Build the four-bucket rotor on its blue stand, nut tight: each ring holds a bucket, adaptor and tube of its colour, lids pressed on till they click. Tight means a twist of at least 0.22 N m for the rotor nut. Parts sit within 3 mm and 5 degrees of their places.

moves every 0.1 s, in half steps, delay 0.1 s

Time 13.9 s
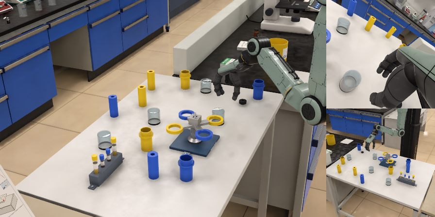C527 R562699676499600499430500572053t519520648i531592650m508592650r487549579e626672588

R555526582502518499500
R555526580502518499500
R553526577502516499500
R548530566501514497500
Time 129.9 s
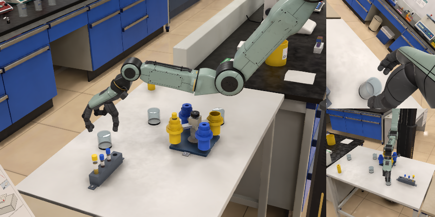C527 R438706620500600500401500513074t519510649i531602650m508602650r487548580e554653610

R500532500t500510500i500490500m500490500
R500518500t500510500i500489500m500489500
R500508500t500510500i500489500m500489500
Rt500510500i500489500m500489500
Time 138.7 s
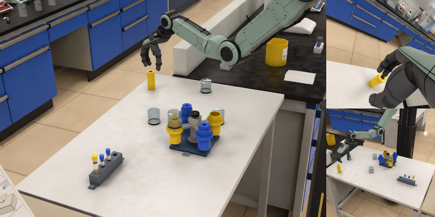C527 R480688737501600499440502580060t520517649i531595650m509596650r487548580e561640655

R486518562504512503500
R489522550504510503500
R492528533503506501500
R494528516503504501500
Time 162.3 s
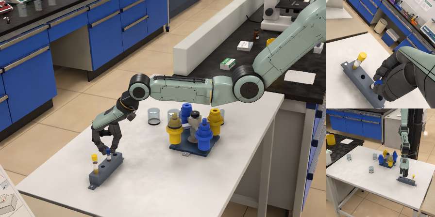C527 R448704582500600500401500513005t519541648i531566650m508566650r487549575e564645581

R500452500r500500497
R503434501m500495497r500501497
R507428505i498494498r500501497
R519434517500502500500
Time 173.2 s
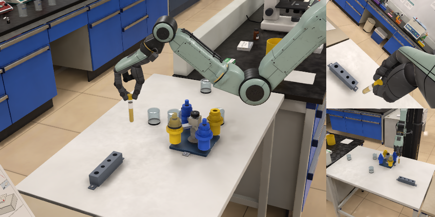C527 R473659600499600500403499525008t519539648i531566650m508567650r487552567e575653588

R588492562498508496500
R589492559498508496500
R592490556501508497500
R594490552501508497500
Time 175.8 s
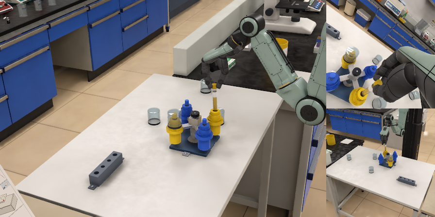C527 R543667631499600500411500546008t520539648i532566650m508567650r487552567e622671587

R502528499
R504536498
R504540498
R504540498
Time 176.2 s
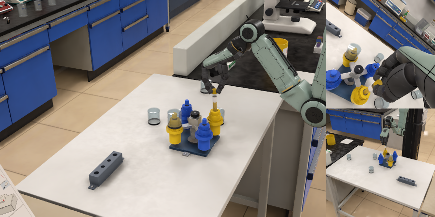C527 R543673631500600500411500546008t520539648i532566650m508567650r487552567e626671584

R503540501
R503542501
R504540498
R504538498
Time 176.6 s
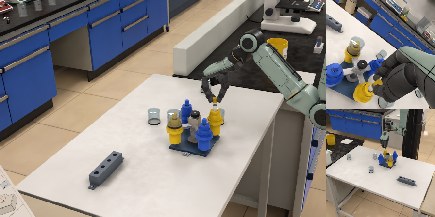C527 R543682631500600500411500546008t520539648i532566650m508566650r487552567e632672580

R502528499
R502518499
hold
R500502500
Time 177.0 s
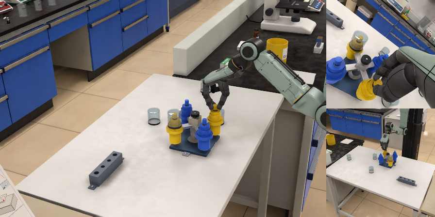C527 R544688631499600500411499546008t520539648i532566650m508566650r487552567e635672578

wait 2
Rt501506499i499496499m500497499
R500500500t500501500i500499500m500499500
R500498500t500499500i500501500m500501500
R500498500
R500494500t500499500i500501500m500502500
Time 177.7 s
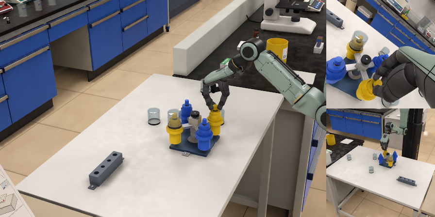C527 R544688631499600500411499546011t520537649i532567651m508567650r487552567e635672578

R500488500i500501500
R501472502t500495500i500505500m500506500r500500501
R503462510500502500500t500492500i501515500m500513500r500498505
R505474529499506498500t500489500i499516499m500515500r500497508
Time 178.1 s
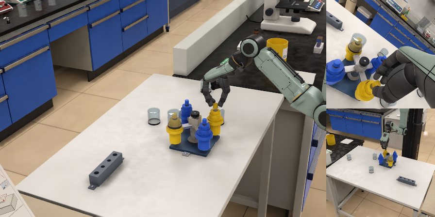C527 R544684631499600500411499546017t520534649i532571650m508571650r487551568e634672579

R509494547499508498500t500489500i499514499m500513500r500497508
R515516566500510500500t500489500i499510500m500510500r500499506
R517532581500512500500t500489500i499510500m500510500r500500504
R518546587502514499500t500488500i500510500m500511500r500500503
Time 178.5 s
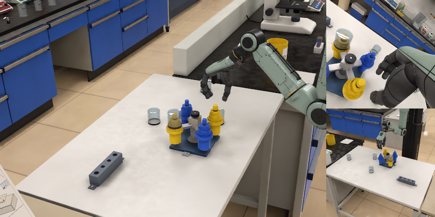C527 R546684643500600499415500552048t519521649i531588650m508588650r487548577e630672582

R518554582502514499500t500488500i500511500m500511500
R515560566502512499500t500490500i500509500m500509500
R511560550502508499500t500495500
R508552530503506501500t500499500
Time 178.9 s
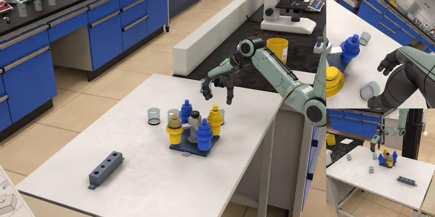C527 R550696659500600499420501560074t519508649i531601650m508601650r487548580e628671585

R503540512t500502500
R501522502t500503500
R500508500502500499500
Rt500501500
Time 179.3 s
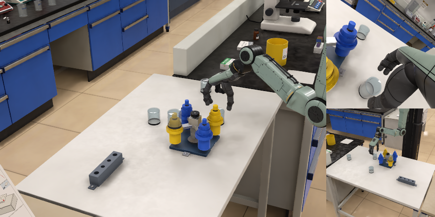C527 R550703662500600500421500561074t519509649i531602650m508602650r487548580e629671584

hold
R500504500t500502500i500498500m500498500
R500526500t500505500i500494500m500495500
R499546498t500509500i500491500m500491500
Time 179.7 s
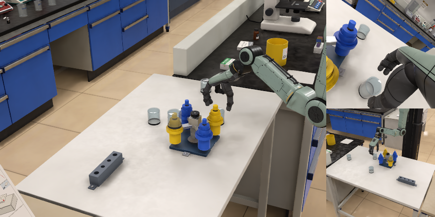C527 R550706662500600500421500561070t519511649i531600650m508600650r487548580e630671584

R501546497t500511500i500490500m500490500
R502532499t500511500i500489500m500489500
R501518502t500510500i500489500m500489500
R500508500t500509500i500489500m501489500
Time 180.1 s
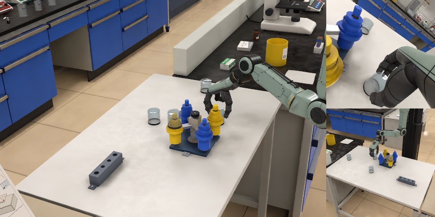C527 R550713662500600500421500561047t519522649i531589650m508589650r487548580e631672582

R500504500t500501499i500499499m500499499
Rt501511498i499497499m500497498r500501497
Rt502521496i498493498m499493497r500500496
Rt502523495i499491498m500491497
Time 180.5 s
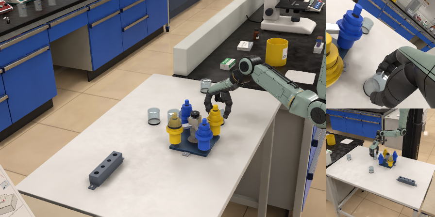C527 R550714662500600500421500561045t519523648i531586650m508586650r487549578e631672582

R500498500t502523495i499488498m500489497r500500497
R499480498t502523495m500488497r500500497
R499454494r500500497
R496434482r500501497
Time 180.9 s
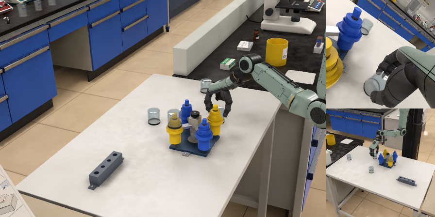C527 R550711662500600500421500561043t519524648i531586650m508586650r487548574e631672582

R493422472r500501497
R491418460
R490416452r500501497
R487418446
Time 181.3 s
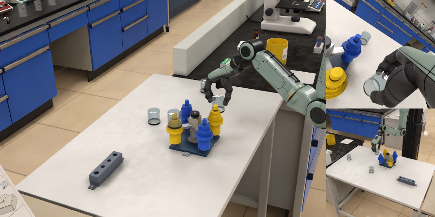C527 R549694655500600501421499561043t519524648i531586650m508586650r487549570e630672583

R486418444
R487422442r500501498
R487430442
R486444444
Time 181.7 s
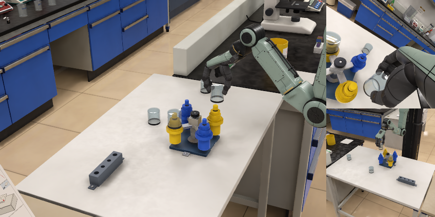C527 R546676642500600501421499561043t519524648i531586650m508586650r487551568e627671584

R486460449
R491486458
R494510470
R496526482
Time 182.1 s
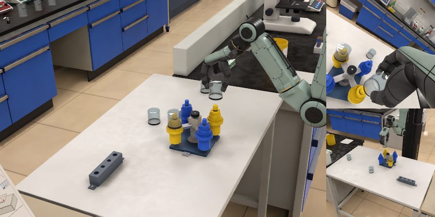C527 R544671632500600501421500561043t519524648i531586650m508586650r487551567e625671584

R498530492
R499518498
R499506498
hold
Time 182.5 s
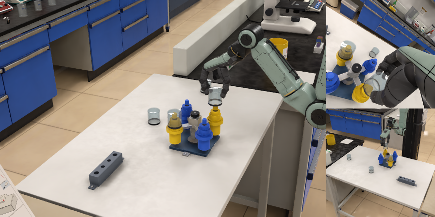C527 R544675631500600500421500561043t519524648i531586650m508586650r487551567e628671582

hold
R503504501
R503510501
R501518502
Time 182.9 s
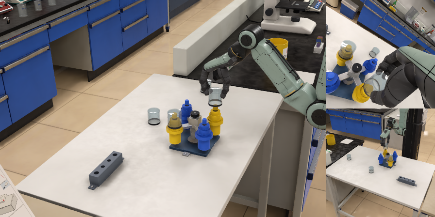C527 R544675630500600500421500561043t519524648i531586650m508586650r487551567e629672582

R500522500
R500524500
R500526500
R500528500
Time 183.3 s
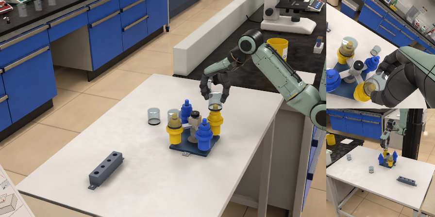C527 R544681631500600500421500561043t519524648i531586650m508586650r487551567e632672580

R500526500
R502522499
R500520500
R500518500
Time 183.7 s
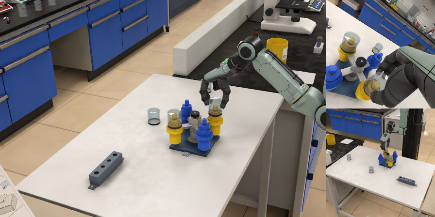C527 R544686631500600500421500561043t519524648i531586650m508586650r487551567e635672578

R500518500
R501518502
R501516502t503523495
R502516499
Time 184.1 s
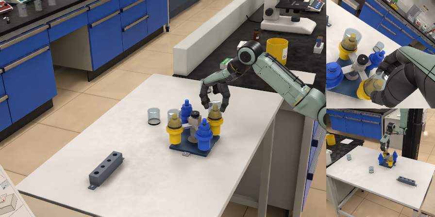C527 R544689631500600500421500561043t519524648i531586650m508586650r487551567e636672577

R502522499
R500522500
R500524500
hold
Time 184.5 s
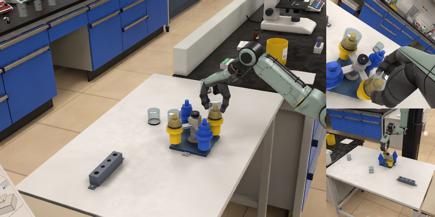C527 R544690631499600501421499561043t519524648i531585650m508585649r487551567e637671577

R502520499
R500510500
R500500500
R500500500
hold
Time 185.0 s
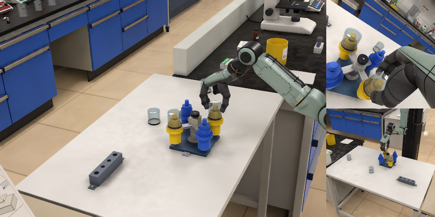C527 R544690631500600500421500561043t520524648i531586650m508586650r487551567e637672577

hold
R502500499t501512498i499494499m500494498
R500498500t500499500i500499500m500499500
Ri500501500m500501500
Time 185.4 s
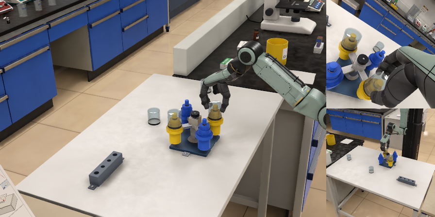C527 R544690631500600500421500561043t520523648i531586650m508586650r487551567e637672577

R500496500
R502492499t500501500i500501500m500501500
R500486500t500499500i500501500m500501500
R500470500t500496500i500505500m500505500r500500501
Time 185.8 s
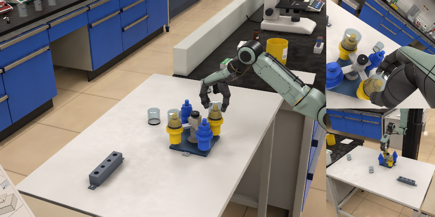C527 R544689631500600500421500561047t520521649i531588650m508587650r487551567e636672577

R499454503t500491500i499510500m500510500r500498506
R500448513t500490500i499511500m500512500r500499507
R499452530t500491500i500510500m500510500r500499508
R499468552500502500500t500496500i500506500r500499506
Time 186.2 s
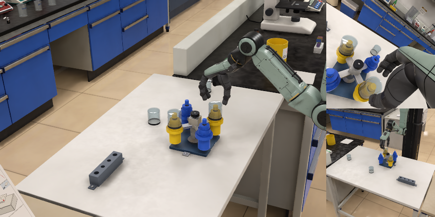C527 R544680632500600500421500561064t519513649i531597650m508597650r487550572e631672580

R498488570500504500500r500499505
R499506585500504500500r500499503
R500516596500504500500
R501522598502506499500r500500501
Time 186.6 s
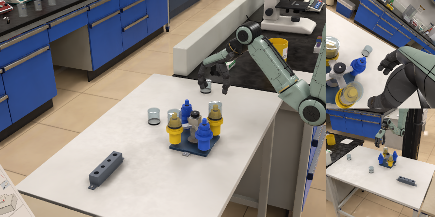C527 R544676646500600500422500563074t519509649i531602650m508602650r487549579e623671588

R499522598502506499500
R499522598502504499500
R499524598503504501500
R499524598503506501500
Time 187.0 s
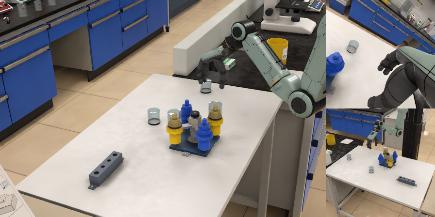C527 R543681668501600499424501565074t519509649i531602650m508602650r487548580e617669598

R501524598503506501500
R501524598503506501500
R499524598
R499522598503504501500
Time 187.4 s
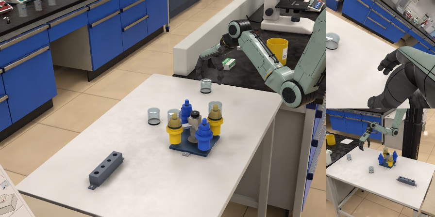C527 R543687693500600499427501568074t519509649i531602650m508602650r487549580e612664613

R499524598503506501500
R499524598503506501500
R498524597503504501500
R498522597503504501500
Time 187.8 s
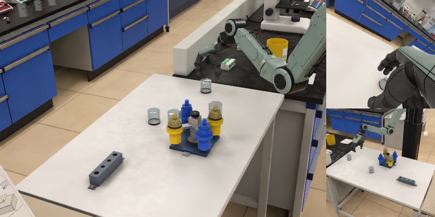C527 R543692715500600499430501571074t519509649i531602650m508602650r487549580e608656627

R499524594503506501500
R497528581
R498532565503504501500
R498532541
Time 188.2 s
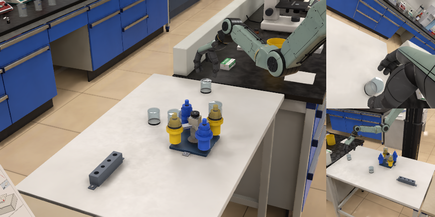C527 R543698735500600499432501573074t519509649i531602650m508602650r487549580e604646641

R498530519
R498520505
hold
R499502498
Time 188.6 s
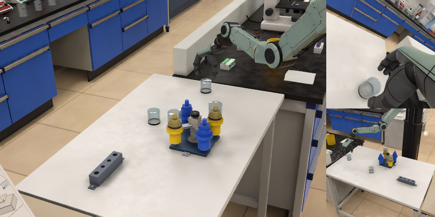C527 R543703739500600500432500574074t519509649i531602650m508602650r487549580e604644642

hold
R500504500t500502500i500499500m500498500
R500526500t500506500i500495500m500495500
R499548498t500509500i500492500m500491500
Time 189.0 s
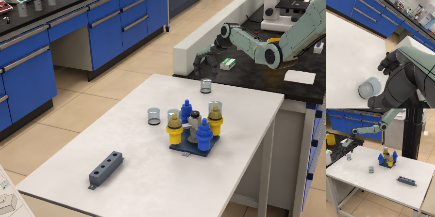C527 R543704739500600500432500574073t519510649i531602650m508602650r487549580e604644642

R499546498t500511500i500490500m500489500
R500532500t500511500i500489500m500489500
R500518500t500510500i500489500m500489500
R500508500t500509500i500489500m500494500
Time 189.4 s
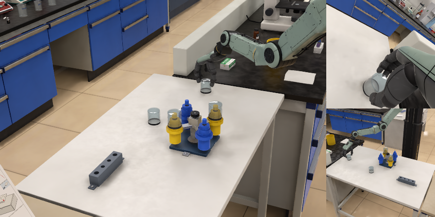C527 R543714739500600500432500574047t520522649i531589650m508589650r487549580e603643643

Rt500502500i500499500m500498499
Rt501511498i499496499m500495498r500500497
Rt502520495i499492497m500491496r500500496
Rt502522495i499490497m500490496
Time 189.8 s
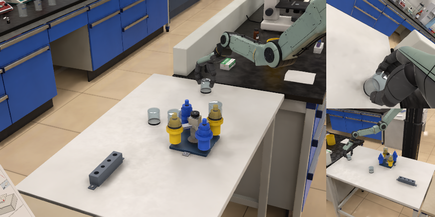C527 R543714739500600500432500574045t519523649i531587650m508587650r487549579e603643643

R500498500t502524494i499488497m500487496r500500497
R498478496t502523495m500487497r500500497
R497456490r500500497
R493442472i498488498r500500497
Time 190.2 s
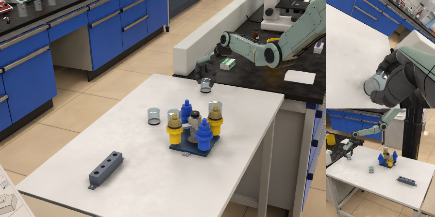C527 R543712739500600500432500574043t520524648i531586650m508586650r487549574e603644642

R488440452500498500500r500501497
R480448432499496498500
R476456418499494498500r500501497
R474464410
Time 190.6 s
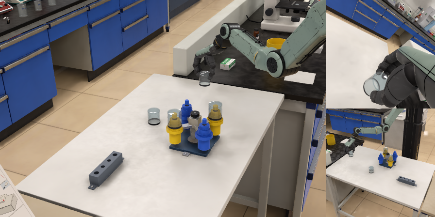C527 R540700729500600501431499573043t520524648i531586650m508586650r487549571e605651634

R475468408497494499500
R474470406497494499500r500502499
R474470406497494499500
R474470406497494499500
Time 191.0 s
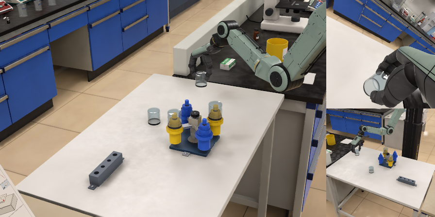C527 R535692709500600501429499570043t520524648i531586650m508586650r487550568e606658621

R474470406
R473470408498496501500
R473468408498494501500
R474468406497494499500
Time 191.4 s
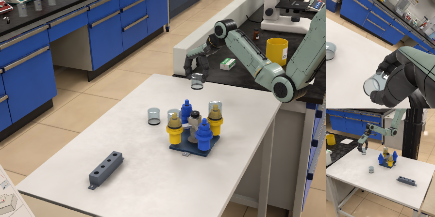C527 R529684686499600501426499567043t520524648i531586650m508586650r487552568e606664609

R474470406497494499500
R472470407497494499500
R472470407497494499500
R473468408499494498500
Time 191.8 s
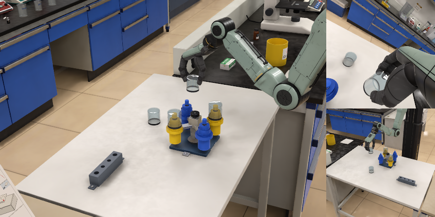C527 R524678668499600501424499565043t520524648i531586650m508586650r487552568e606665603

R478472413
R480482423497496499500
R483494437497496499500
R486508458
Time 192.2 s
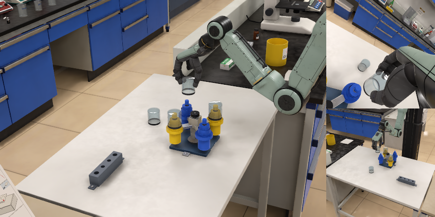C527 R519672649500600501422499562043t520524648i531586650m508586650r487552568e605666597

R491520478498498501500
R497516490
hold
R500500500
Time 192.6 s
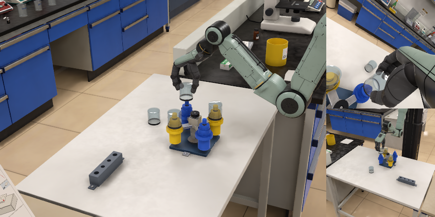C527 R517675643500600500421500561043t520524648i531586650m508586650r487552568e606667594

hold
hold
R503504501
R503508501
R503516501
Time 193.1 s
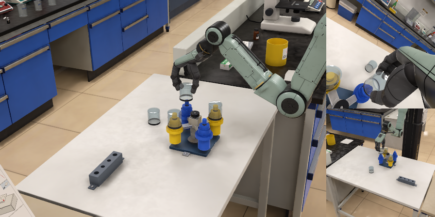C527 R517675643500600500421500561043t520524648i531586650m508586650r487552568e606667594

R500522500
R500526500
R500526500
R500526500
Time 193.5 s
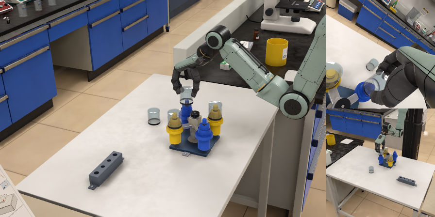C527 R518680643500600500421500561043t520524648i531586650m508586650r487552568e609668593

R502526499
R502524499
R500520500
R498518501
